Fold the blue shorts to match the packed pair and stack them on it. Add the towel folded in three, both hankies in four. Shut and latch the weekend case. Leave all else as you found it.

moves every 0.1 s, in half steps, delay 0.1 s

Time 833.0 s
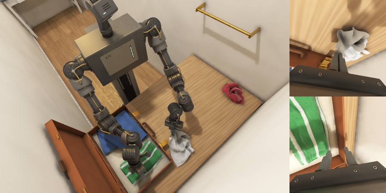C559 R455754263510590457567462436041e405728336 L507770326492588454587484454002e519732413

L493510552484508497500e531528584
L490514552484508497500e523530588
L488516548486508498500e510530587
L491516542487508500500
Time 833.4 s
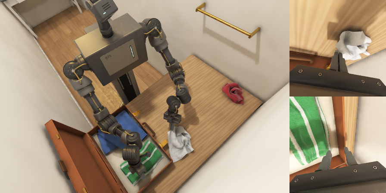C559 R455755263509590457567462436041e405728336 L506772336491583445584477451002e524738429

L493514533490506499500
L496512523491504498500
L498508512
L499504504
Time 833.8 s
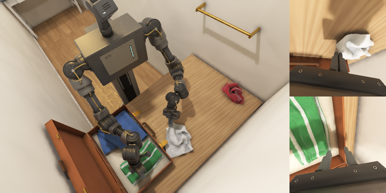C559 R455754263509590457567462436041e405727336 L504775342489579440582473450002e524742442

hold
hold
hold
B500500503
B499500515
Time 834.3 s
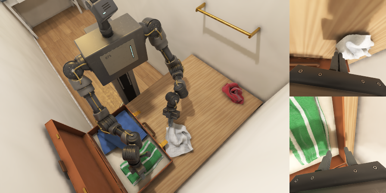C559 R455754263510590457567462436041e405727336 L504775342489579440582473450002e524743443

B497500533
R504498501 L503500503 B495500551
R506498505 B494500563
L503498505 B493500566
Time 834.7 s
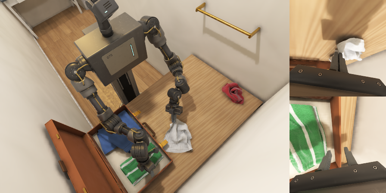C559 R472755268514590459573462442041e413727336 L513775352496579439587473458002e523742452

R502500501 B493500562
B495500551
R497500497 B497500535
R497500497 L500500497
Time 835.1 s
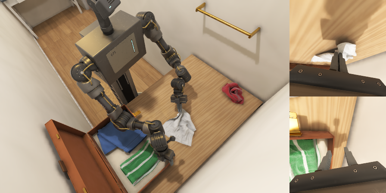C559 R498754281520590461581462455041e430727338 L525775370505579439592473473002e519742472

R495502496 L498500496
L497500495
L497500497
hold
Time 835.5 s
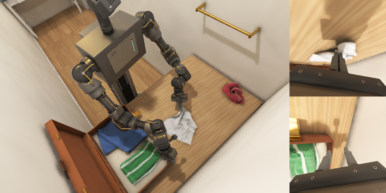C559 R500755282521590461582462456041e432727338 L526775371506579439593473474002e518742474

hold
hold
hold
R500500513503502500500
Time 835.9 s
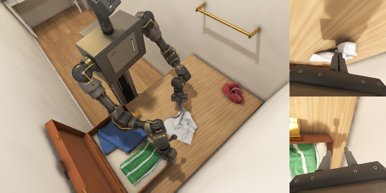C559 R499755282521590461581462456041e432727339 L526775371506579439593473474002e518742474

R500500531507502498500
R498500551511504496500
R497502568514506496500
R497502581520508496500
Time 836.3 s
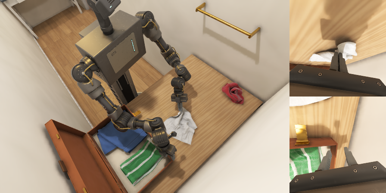C559 R499755289521591466580463452041e430728338 L526775371506579439593473474002e517742474

R497504590522510495500
R495504593522510495500e477514502
R493504591522510495500e479518509
R490504589524510497500e482522519
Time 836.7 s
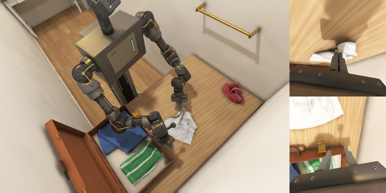C559 R499755306523595477575468442041e426729336 L526775371506579439593473474002e517742474

R488506585525510498500e487524528
R488516582526510501500e488538558
R486528578527510505500e494548587
R485546576528510508500e495548595
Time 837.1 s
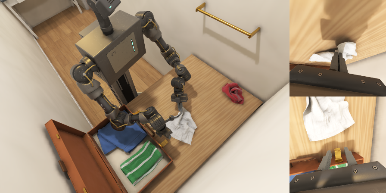C559 R497757323522597491571478433041e423735342 L526775371506579439593473474002e517742474

R483558572526510506500e494536581
R482562564523508507500e491526563
R484558552520508507500
R488546539516506506500
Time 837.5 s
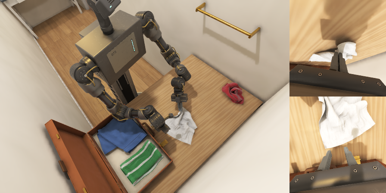C559 R493769336518598507567494426041e422742359 L526775371506579439593473474002e517742474

R492534528510504503500
R496518515
R499506504503500500500
hold
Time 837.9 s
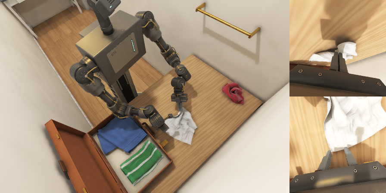C559 R492774341516598513565500424041e421744365 L526775371506579439593473474002e518742474

R500500500500500500500
hold
hold
R500502500
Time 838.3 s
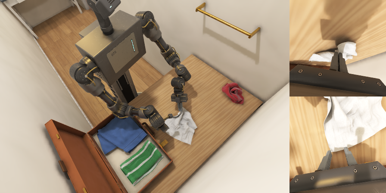C559 R492775341516598514565500424041e421744365 L526775371506579439593473474002e518742474

R499508502
R499514504
R500518506
R500522506
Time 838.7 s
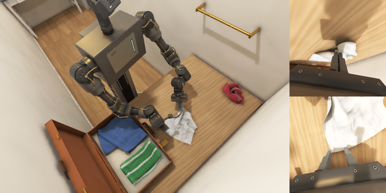C559 R492776342516598514565500424041e421745366 L526775371506579439593473474002e518742474

R500524506
R499524507
R500522506
R499516504
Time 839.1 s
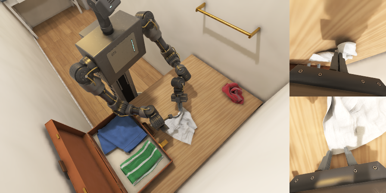C559 R492781343516598514565500424041e421745369 L526775371506579439593473474002e518742474

R500510503
hold
R502502501
hold
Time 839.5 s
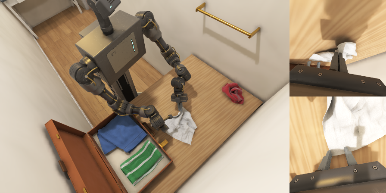C559 R492783343516598513565500424041e421746371 L526775371506579439593473474002e518742474

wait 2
R500504500
R500510500
R500514500
R500510500
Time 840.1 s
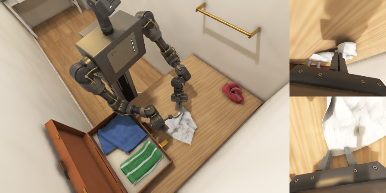C559 R492784344516598514565500424041e421746372 L526775371506579439593473474002e518742474

R500506500
R500506503
R500506503
R502506501
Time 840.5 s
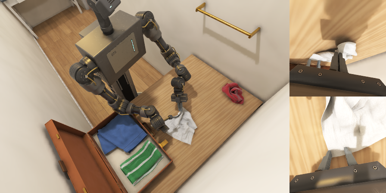C559 R492786344516598513565500424041e421746373 L526775371506579439593473474002e518742474

R500506500
hold
R500506500500500500496
hold
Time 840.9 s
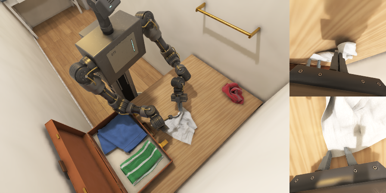C559 R493786344516598513565500424041e422746373 L526775371506579439593473474002e517742474

hold
hold
R500506500500500500494
R500504500
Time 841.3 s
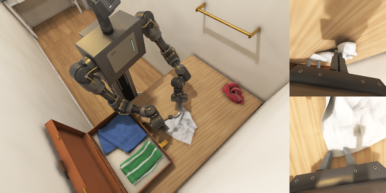C559 R493786344516598513565500424031e422746373 L526775371506579439593473474002e517742474

hold
R500506500
R500506500500500500495
hold
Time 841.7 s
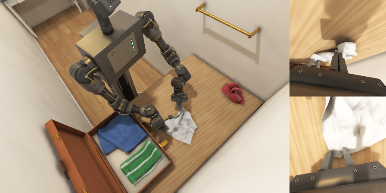C559 R493786344516598513565500424026e422746373 L526775371506579439593473474002e517742474

hold
R500504500
R500504500500500500494
R500506500
hold
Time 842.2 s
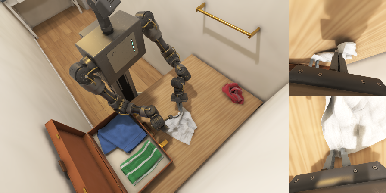C559 R493786344516598513565500424020e422746373 L526775371506579439593473474002e517742474

hold
R500504500500500500495
hold
R500506500
hold
R500506500500500500495
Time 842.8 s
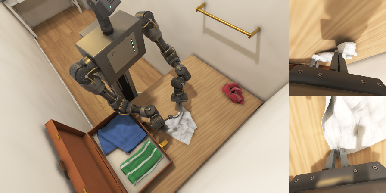C559 R493786344516598513565500424015e422746373 L526775371506579439593473474002e518742474

hold
hold
hold
R500504500502500501497
hold
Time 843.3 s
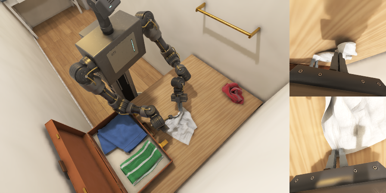C559 R493786344516598513565500424011e422746373 L526775371506579439593473474002e517742474

R499506502
hold
hold
R499504502500500500495
hold
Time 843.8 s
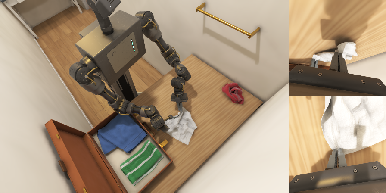C559 R493786344516598514565500424006e422746373 L526775371506579439593473474002e518742474

R500506500
hold
hold
hold
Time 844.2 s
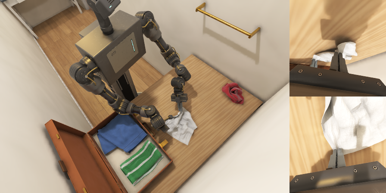C559 R493786344516598513565500424002e422746373 L526775371506579439593473474002e518742474

hold
hold
hold
R499504502
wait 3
R500496500497502497500 L503496500500502497500
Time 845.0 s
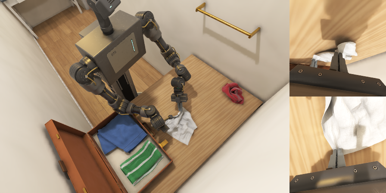C559 R493786344516598513565500424002e422746373 L526775371506579439593473474002e518742474

R501488498494502495500 L504490498501506493500
R505474494489502491500 L507484498500512487500
R506462492486502488500 L508478496501516483500
R508454491483502486500 L513474498501518480500
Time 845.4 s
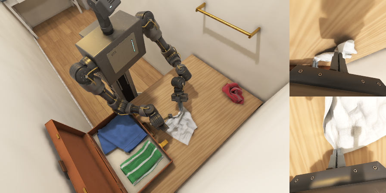C559 R493783343520598508564493423002e420746372 L527773371507579439589467469002e519742473

R508450491480502483500 L514470496504520477500
R511450491480502483500 L514470496502520476500
R511450491482504484500 L515466492504520474500
R512452489483504486500 L515468492504520474500
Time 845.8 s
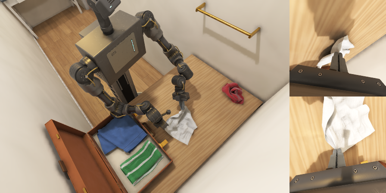C559 R495773341530595495561476424002e414747367 L529767370512578439578455457002e524739471

R511456491485504487500 L516468490502520473500
R513458490485504487500 L515470492502520473500
R513458490485504487500 L515470492502520473500
R511460491486502488500 L518468491502518473500
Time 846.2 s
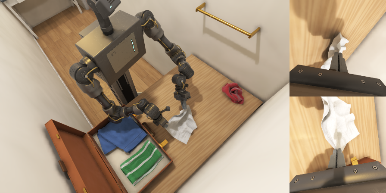C559 R498764339538591483556463426002e411746359 L532761368517577438561443446002e529735469

R512462489488502487500 L516468490504518474500
R513462490486504486500 L516466487504520474500
R515460489485504487500 L516466487502520473500
R514460486483504489500 L518468489502520473500
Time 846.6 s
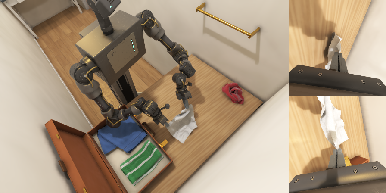C559 R500756337546585474550451429002e410743350 L536754366523574437542434438002e533731466

R514458486485502487500 L518464489502518473500
R515458489485502487500 L518462489502518473500
R515456489486502488500 L517460486502518473500
R516454485486504488500 L520460486503518471500
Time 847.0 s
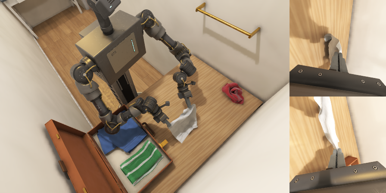C559 R503749335551579465545441433002e410737338 L539748364528571435524429434002e538727464

R517454483486502488500 L521458484503516471500
R517456483485502487500 L520456483503514471500
R518454481485502487500 L520454483503514471500
R518452479485502490500 L521452481502516470500
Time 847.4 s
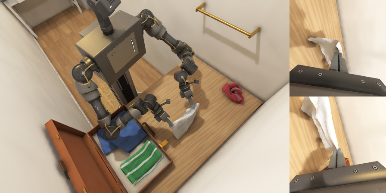C559 R506739331557569455538430440002e412727325 L543739360535565433499428430002e542722461

R520452480485502490500 L523452483502516470500
R518456481488502490500 L520456483502514473500
R518460481489500491500 L517458486501512477500
R512472486492500494500 L513468488501508483500
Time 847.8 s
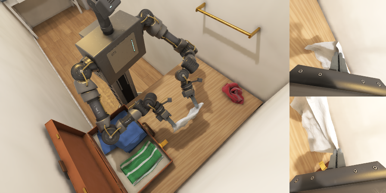C559 R510730327561560448532422447002e416715315 L547730357540559430479432430002e546716459

R509478489492502494500 L509476492500506487500
R505488494 L504486495
hold
hold
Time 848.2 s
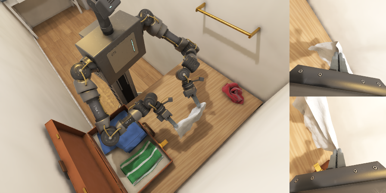C559 R512726325562556445529419450002e418710312 L549726355541556429471434431002e549713459

hold
hold
hold
hold
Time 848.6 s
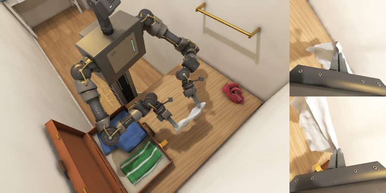C559 R512726325562556445529419449002e418710312 L549726355541556428471434431002e549713459

L500500500
hold
hold
hold
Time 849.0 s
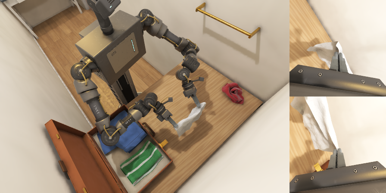C559 R512726325562556445529419449002e418710312 L549726355541556429471434431002e549713459

hold
hold
hold
hold
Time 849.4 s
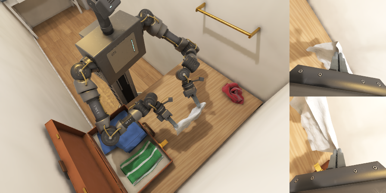C559 R512726325562556445529419449002e418710312 L549726355541556429471433431002e549713459

hold
hold
hold
hold
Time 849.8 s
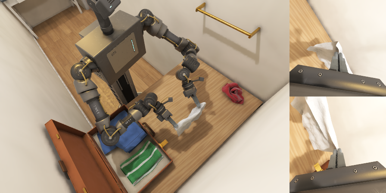C559 R512726325562556445529419449002e418710312 L549726355541556429471433431002e549713459

hold
hold
hold
hold
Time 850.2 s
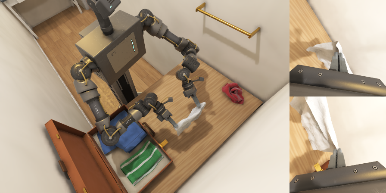C559 R512726325562556445529419449002e418710312 L549726355541556429471433431002e549713459

hold
R504502495 L505502494503500500500
R509504487502500501500 L510504488
R517506477503498503500 L520506480503502503500
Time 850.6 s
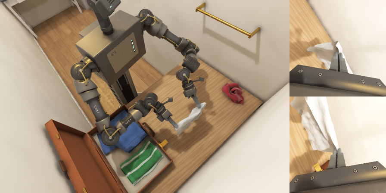C559 R512726325562556445529419450002e418711313 L550726354541557429471434430002e549713458

R520510470505498504500 L525510474505502504500
R525514464505500504500 L532514469505500504500
R528520461505500504500 L533520465505500504500
R529526459505500504500 L533526465506500505500
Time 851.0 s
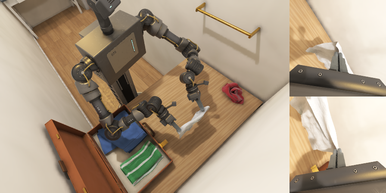C559 R516729319561560448532422447002e417724324 L555728349540560431473436429002e549710455

R528532461505500504500 L531530466506500505500
R527534462503500505500 L527536468507500504500
R524540465503500505500 L527540471506502502500
R523540467505500504500 L526540470505502504500
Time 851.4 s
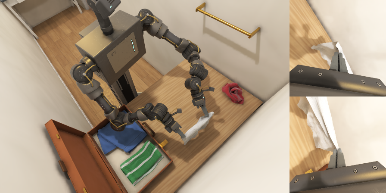C559 R521734312559564451535425444002e422735341 L560734343538564433475438426002e549708451

R524542468505500504500 L525542471505500504500
R526542470505500504500 L525542471506500505500
R526540470505500504500 L525542471506500502500
R525540471 L525540471505500504500
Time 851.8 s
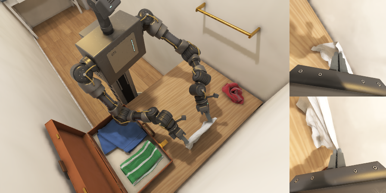C559 R526744305557568453538428441002e427737351 L566743336535568436476440424002e548707446

R523538470503500503500 L523542473505500504500
R523540470505500504500 L523542473505500504500
R523540473505498504500 L522544474506500502500
R521540476505498504500 L519540477506500502500
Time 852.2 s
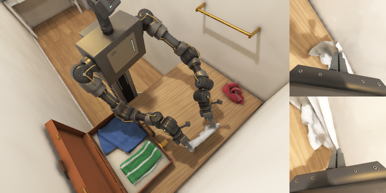C559 R531753299555571456539431439002e433735354 L571752330533571438477442422002e545705439

R518534479503500503500 L515534479
R514524483 L513526485502500501500
R508518491502500501500 L509518489502500501500
R504508495 L504508495
